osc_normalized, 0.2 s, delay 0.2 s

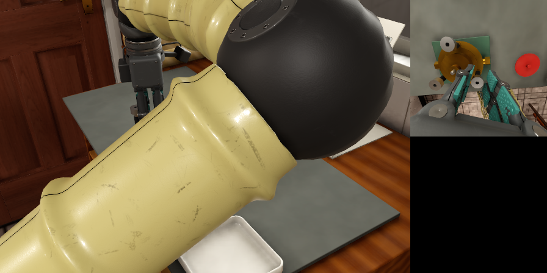R 652 -39 1003, 0 1 -100, -67 -75 -1, 30. Camera 197 -589 1405, 63 57 -53, 65 -76 -5

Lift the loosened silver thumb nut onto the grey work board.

[0.001, 0.008, 0.000, -0.004, 0.013, -0.653, 0.47]
